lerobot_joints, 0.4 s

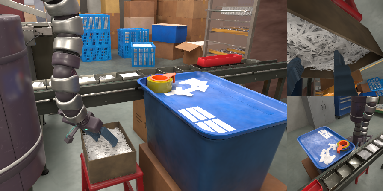R joints -13 36 6 24 -5 -21 8, 520 25 489, 59 2 -81, 3 100 5, 80. Torso joints 223. Camera -233 -494 1056, 86 34 -37, 37 -93 1
{"j1.pos": -12.5, "j2.pos": 36.1, "j3.pos": 6.4, "j4.pos": 24.5, "j5.pos": -4.9, "j6.pos": -20.6, "j7.pos": 7.9, "grip.pos": 69, "t1.pos": 222.6}

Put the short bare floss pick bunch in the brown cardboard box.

{"j1.pos": -12.5, "j2.pos": 36.1, "j3.pos": 6.4, "j4.pos": 24.4, "j5.pos": -4.9, "j6.pos": -20.6, "j7.pos": 7.9, "grip.pos": 83, "t1.pos": 222.5}
